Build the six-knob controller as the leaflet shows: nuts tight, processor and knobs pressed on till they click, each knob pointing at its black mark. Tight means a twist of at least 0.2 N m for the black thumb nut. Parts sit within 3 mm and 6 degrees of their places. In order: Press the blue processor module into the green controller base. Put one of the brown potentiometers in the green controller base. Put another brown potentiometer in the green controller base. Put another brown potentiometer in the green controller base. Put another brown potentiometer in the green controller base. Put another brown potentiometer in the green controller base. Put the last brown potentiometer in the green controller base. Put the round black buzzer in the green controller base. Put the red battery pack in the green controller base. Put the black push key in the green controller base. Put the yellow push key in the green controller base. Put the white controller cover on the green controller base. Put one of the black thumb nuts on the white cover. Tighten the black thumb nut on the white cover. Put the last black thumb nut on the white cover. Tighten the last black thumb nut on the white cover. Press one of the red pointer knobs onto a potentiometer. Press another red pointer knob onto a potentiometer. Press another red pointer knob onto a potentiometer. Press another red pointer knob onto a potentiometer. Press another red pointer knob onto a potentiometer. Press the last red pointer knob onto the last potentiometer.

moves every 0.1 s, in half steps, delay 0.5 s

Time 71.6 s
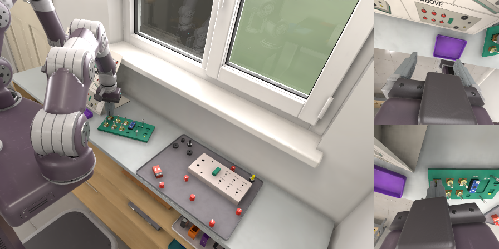C539 R436681476500600499600500497005e438573428 L387664489500600500580500440094e380544460

R500508498
R500508498
R500508498
hold
R500502498
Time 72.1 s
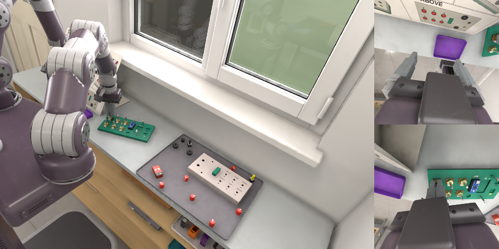C539 R436683476500600499600500496005e438575429 L387664489500600500580500440094e380544460

hold
hold
R500502498500500500514
R500502498500500500509
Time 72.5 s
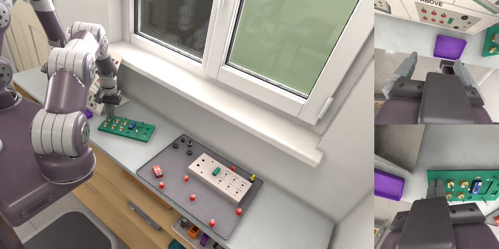C539 R436684476500600499600500496005e438576429 L387664489500600500580500440094e380544460

hold
R500498498502500500500
R500480496
R500446496
R517424477500504500500
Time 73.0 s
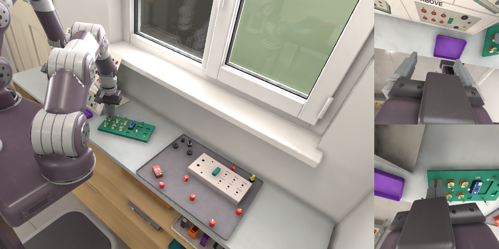C539 R436685476500600499600500496015e438576429 L387664489500600500580500440094e380544461

R545426444500510500500
R567442416500514500500
R580462398498514500500
R586476393498514500500
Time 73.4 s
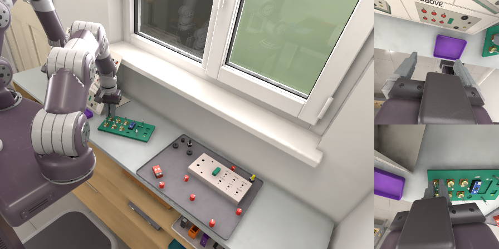C539 R436680476500600500600500496014e438572428 L387664489500600500580500440094e380544460

R588480391498514500500
R586482391498514500500
R588482389498516498500
R586482391498516498500
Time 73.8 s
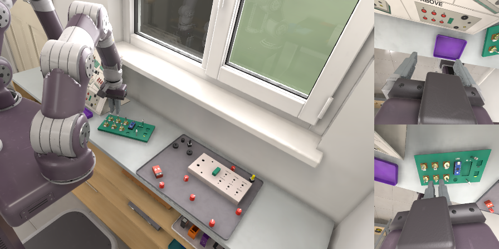C539 R449667460500600501599500487014e446556416 L387664489500600500580500440094e380544461

R584482393498514500500
R578484404496512500500
R563488421496510498500
R541492446498508498500
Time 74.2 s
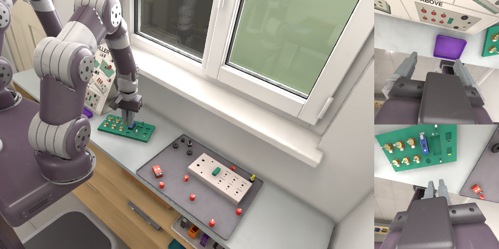C539 R468664438499600501597501476014e457546403 L387664489500600500580500440094e380544461

R517496475498504498500
R504498492
hold
hold
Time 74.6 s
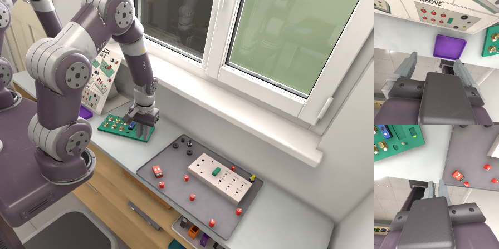C539 R482661420499600501595502469014e464542393 L387664489500600500580500440094e380544461

B500496500
B500484500
B501468499
B501455499
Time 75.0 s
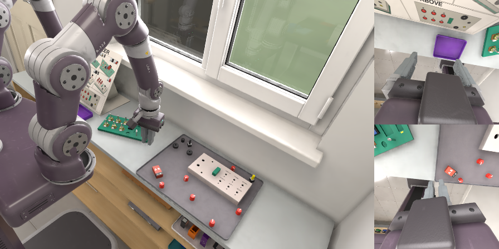C539 R486660415500600500594501466014e466541389 L387664489500600500580500440094e380544461

B501450499
B501451498
B501459498
B501472499
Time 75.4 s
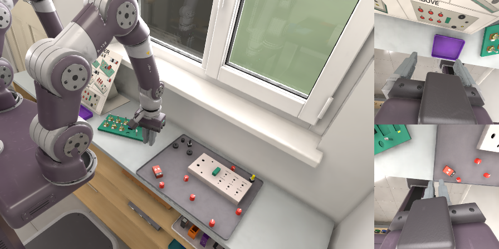C539 R488660413500600500594500466014e468541387 L390665487500600500580500441094e382544459

hold
hold
hold
hold
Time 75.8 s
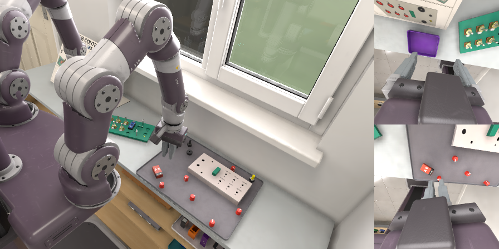C539 R509660398499600500594501465014e488541373 L411664473499600501580501440094e402544445

hold
hold
hold
hold
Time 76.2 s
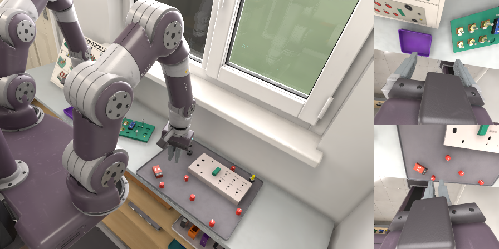C539 R510660397500600500594500466014e490541371 L412664472500600500580500440094e405544443

hold
hold
R536508502500516500500 L531500492502500498460
R572518504500534500500 L565502486506498496460
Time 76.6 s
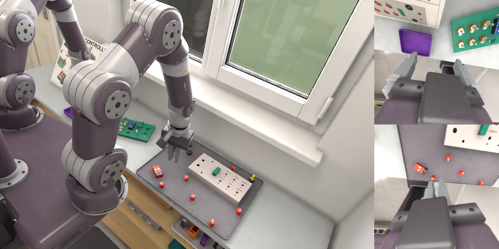C539 R510660397500600500594500465014e490541371 L413664472500600500580501440094e405544443

R588524505500540500500 L595506479508496496460
R582522505500538500500 L614506474508496494474
R550512501500524500500 L624506473510498493500
R518502499 L624506471511498491500
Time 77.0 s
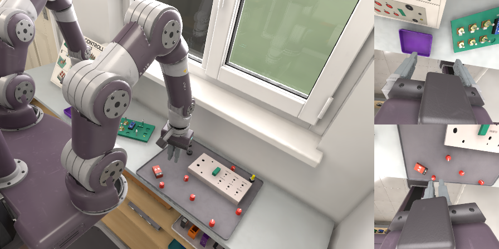C539 R513661397500600500592500461014e492542372 L415664472500600501580500440076e406544443

L626508469509496490500
L628508469509496490500
R498500500500500498500 L628508471511498491500
L628508471511498489500
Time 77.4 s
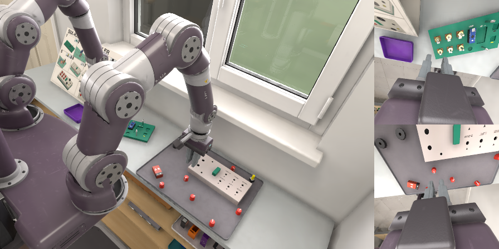C539 R529665399498600500580501440014e503548374 L438666467503600508581503442028e420546438

L624508471509496488500
L624508471509496490500
L626506473509498490500
L628506473511498491500
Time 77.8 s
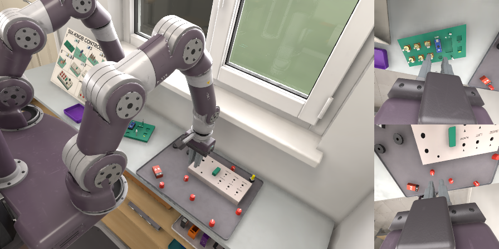C539 R529665399499600500579500439014e503548374 L465668462507599516583503444028e434551431

L624510473511498491500
L616514477509498490500
L585522489506498492500
L554530499504498494500
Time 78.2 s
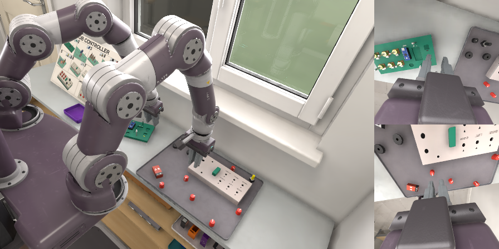C539 R529665399500600500579500439014e502548374 L492669456512597522585502447028e447560424

L526520501
L506506500502500496500
hold
hold
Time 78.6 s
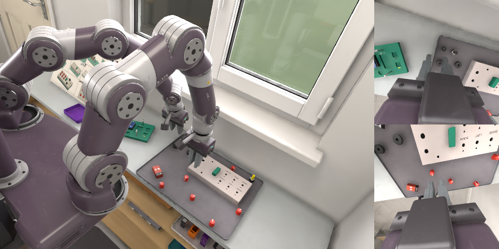C539 R529665399500600500579500439014e502548374 L516673452516595529586501448028e458573418

hold
hold
hold
R496496502 L496500502
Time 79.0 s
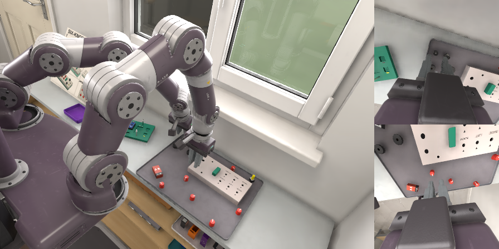C539 R529665399500600500579500439014e502548374 L519676453517594530586501449028e460577418

hold
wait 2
L502518506500500500497
L503540514500500500507
L505548516
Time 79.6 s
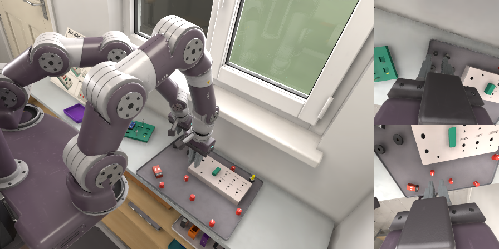C539 R529665399500600500579500439014e502548374 L519676453518594530586500449028e460577418

L507544516500500498500
L503526510
hold
hold
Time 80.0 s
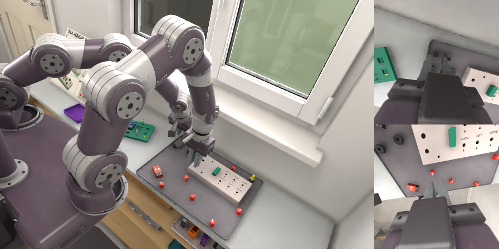C539 R529665399500600500579500439014e502548374 L520680454517594530586501449025e461581419

hold
hold
hold
L498498500500500500475
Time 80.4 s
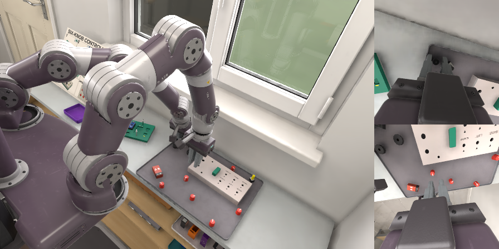C539 R529665399500600500579500439014e502548374 L521687456517594530586500449025e462587421

hold
hold
hold
L494482494
L489454485
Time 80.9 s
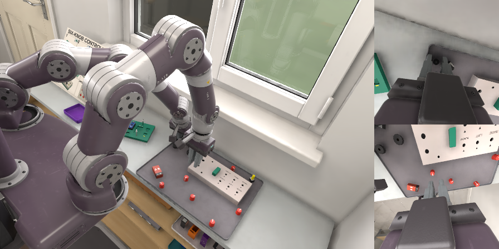C539 R529665399500600500579500439014e502548374 L521687456518594530586500449017e462587421

L481436479498514504500
L471436474495536514500
L459448476495556520500
L447464479493564522500
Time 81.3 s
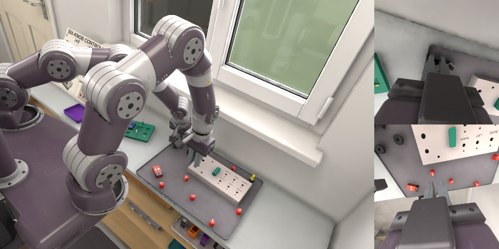C539 R529665399500600500579500439014e502548374 L521686456517594530586500449015e462586421

L439476481493568520500
L437484480493570518500
L435490482491570516500
L433492482489570513500
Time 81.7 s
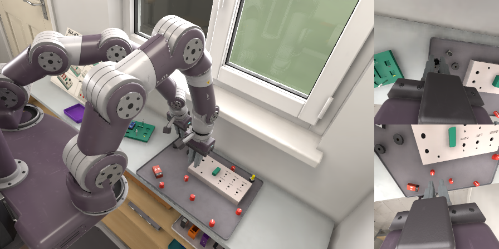C539 R529665399500600500579500439014e502548374 L515673451517596524571505430015e458572419

L431494484489570511500
L431494486489572509500
L432494490490572505500
L432494496488572503500
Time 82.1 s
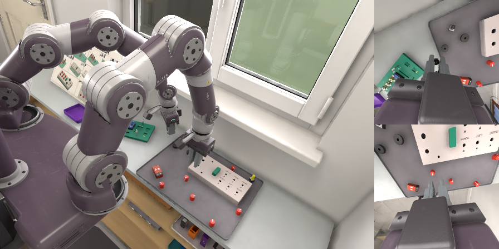C539 R529665399500600500579500439014e502548374 L502670447514598511526507404015e452562421

L432494502488572501500
L433494508488570499500
L437494516486570497500
L441492523486570495500
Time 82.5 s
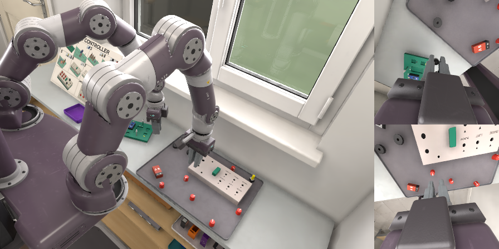C539 R529665399500600500579500439014e502548374 L488669444510599498473501404015e445557424

L444494529486570493500
L446498535485570489500
L450508535485568487500
L456522530485568485500
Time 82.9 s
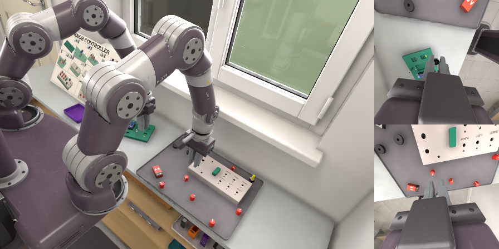C539 R529665399500600500579500439014e502548374 L475668445506599484428494431015e439555430

L469538520489554487500
L484554507494526494500
L494554500498508498500
L498540498
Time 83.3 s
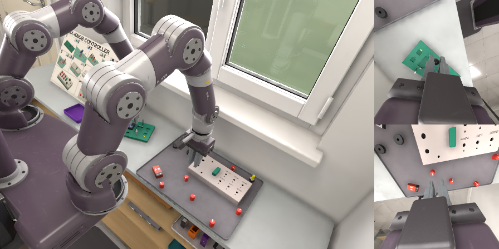C539 R529665399500600500579500439014e502548374 L463668452502596471403495477015e433558439

L498524498
L498510500
L498504500
L500500498
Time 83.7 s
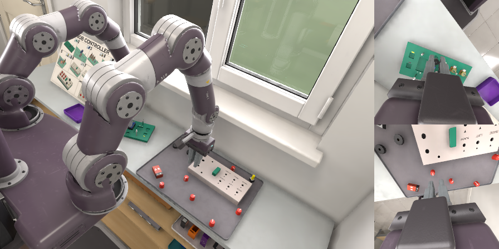C539 R529665399500600500579500439014e502548374 L459677455500594465400500502015e434565445

hold
hold
hold
hold
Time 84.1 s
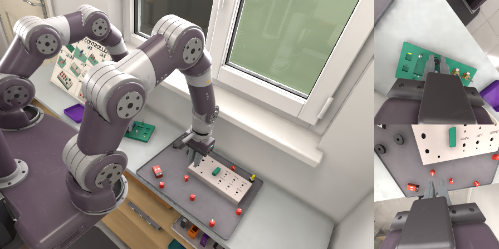C539 R529665399500600500579500439014e502548374 L459682455500594465400501502015e435570447

hold
hold
L498498498
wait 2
L498504498
L498510498502500498500
L498510500
L498508500
L498508500
L500508498
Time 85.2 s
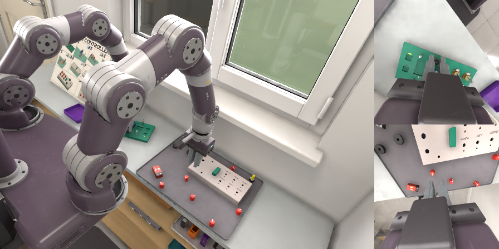C539 R529665399500600500579500439014e502548374 L459682455500594465400501502015e435570447

L500504498
hold
hold
L498502498500500500514
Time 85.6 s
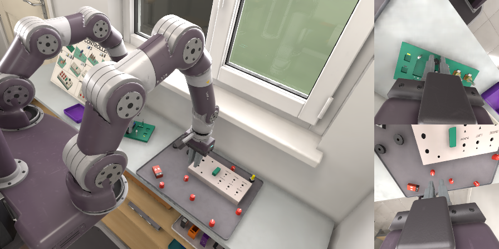C539 R529665399500600500579500439014e502548374 L459684455501594466400501502015e436572447

L498502498500500500506
hold
L500498500
R511498491 L500482500
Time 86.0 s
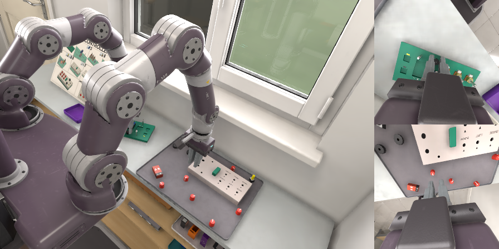C539 R529665399500600500579500439014e502548374 L459685455501594466400501502015e436572447

R530498474 L500454500
R544498462 L509430488504496502500
R548498459 L524420467508488504500
R538498468 L541434444512482507500
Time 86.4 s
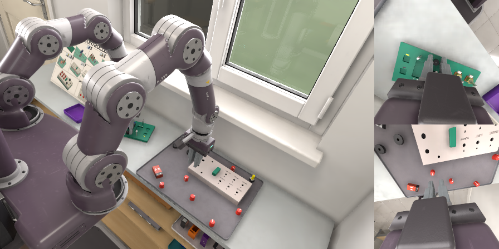C539 R529665399500600500579500439014e502548374 L459686455500594466400501502021e436572447

R519500483 L559464421516478507500
L569490408518476507500
R500498500 L574502404518474505500
L572506404518474503500
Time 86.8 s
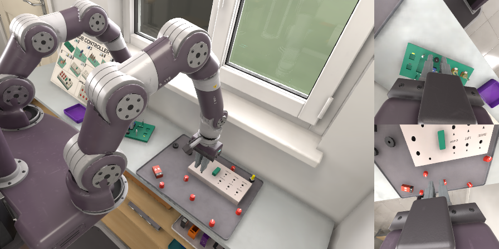C539 R537665393499600500579501439014e507549370 L462673452501595469400500498021e434561441

L572506404516476501500
L572508404516476501500
L571510408516474501500
L558518423514478499500
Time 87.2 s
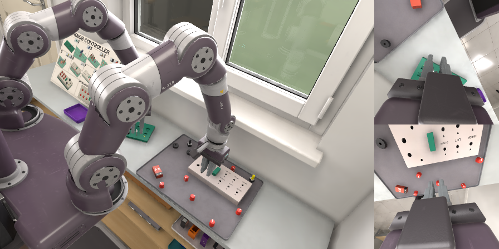C539 R540665391499600500579500439014e508549369 L476669434500598482402496480021e442556424

L537530448510486499500
L518528473504492498500
L507514488
R496498500
